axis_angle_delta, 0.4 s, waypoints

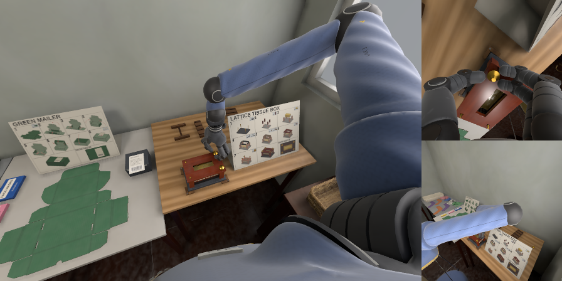R 592 -213 929, -1 0 -100, -86 -51 0, 24, tips 0 -24 159, 15 23 160, -15 23 160. Base. Head -19 48. Camera 131 -32 1583, 63 -22 -75, -33 -94 0

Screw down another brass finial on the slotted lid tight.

position: -0.2 0.1 0.0; rotation: 0.00 0.00 1.00 44.1; gripper: 2.3; index: 0.0 0.1 0.0; middle: 0.0 0.0 0.0
base: 0.0 0.0 0.0
